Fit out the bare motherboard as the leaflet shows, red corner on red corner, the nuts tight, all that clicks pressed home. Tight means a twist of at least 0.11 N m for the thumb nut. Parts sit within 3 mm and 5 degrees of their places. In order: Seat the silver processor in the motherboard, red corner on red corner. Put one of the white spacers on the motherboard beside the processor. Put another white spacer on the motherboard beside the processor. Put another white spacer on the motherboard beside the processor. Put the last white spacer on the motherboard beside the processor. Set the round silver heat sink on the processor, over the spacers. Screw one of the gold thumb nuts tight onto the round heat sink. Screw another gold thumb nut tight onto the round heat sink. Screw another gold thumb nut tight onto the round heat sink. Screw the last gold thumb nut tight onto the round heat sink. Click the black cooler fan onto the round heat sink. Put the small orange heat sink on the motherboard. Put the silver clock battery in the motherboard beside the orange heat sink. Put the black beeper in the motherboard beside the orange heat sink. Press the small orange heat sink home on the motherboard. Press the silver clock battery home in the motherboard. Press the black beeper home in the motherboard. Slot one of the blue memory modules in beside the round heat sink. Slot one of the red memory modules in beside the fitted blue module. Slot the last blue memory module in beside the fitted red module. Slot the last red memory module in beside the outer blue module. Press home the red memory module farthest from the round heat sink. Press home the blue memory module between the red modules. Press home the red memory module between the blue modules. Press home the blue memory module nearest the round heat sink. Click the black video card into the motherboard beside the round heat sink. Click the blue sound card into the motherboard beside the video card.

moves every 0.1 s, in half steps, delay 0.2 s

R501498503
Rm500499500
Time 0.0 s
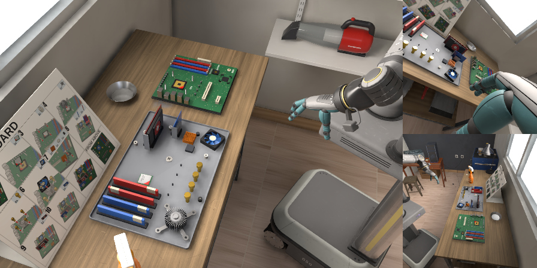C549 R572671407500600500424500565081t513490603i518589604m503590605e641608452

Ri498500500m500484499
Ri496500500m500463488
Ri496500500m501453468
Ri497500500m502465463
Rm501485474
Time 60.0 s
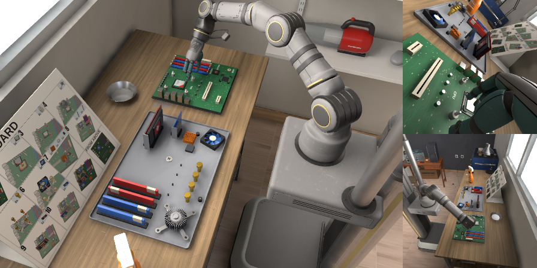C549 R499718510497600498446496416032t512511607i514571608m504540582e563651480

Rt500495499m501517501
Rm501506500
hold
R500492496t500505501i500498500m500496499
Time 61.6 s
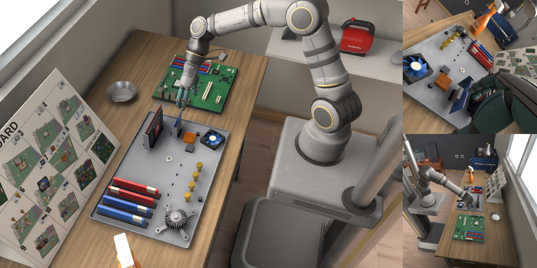C549 R496707462498600499456498410069t513499604i518582605m504580605e569626459

R489498312498488499500
R489498312500488500500
R489498312501488498500
R490500313501488498500
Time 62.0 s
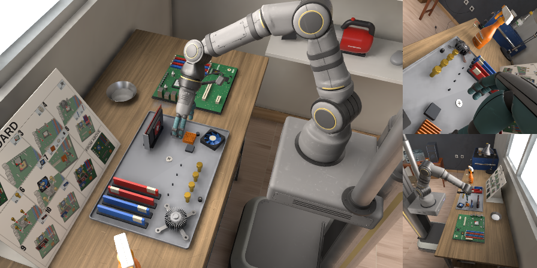C549 R494707434499600499461499408068t512499604i518580605m504579605e569622450

R489502314500488500500
R491504320500488500500
R488508328500488500500
R490514338500488500500
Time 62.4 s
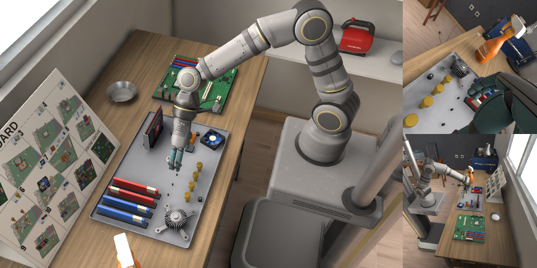C549 R493708405499600500467500406068t512499604i518580605m504579605e566621443

R490528352498490499500
R492540372498492499500
R495548406
R496548440499496502500
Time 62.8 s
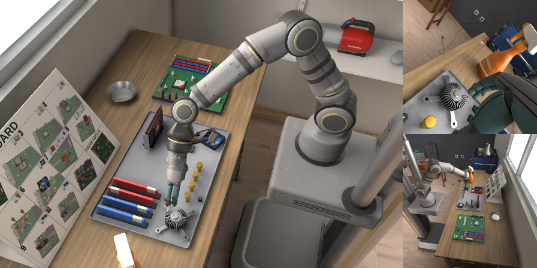C549 R491709384500600501472501404068t512499604i518580605m504579605e559625436

R500534469499498502500
R500520488
hold
hold
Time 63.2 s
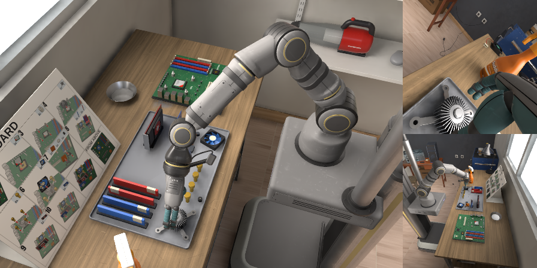C549 R491717371500600500475500403068t512499604i518580605m504579605e552629432

hold
R501518503
R501534503
R501540505
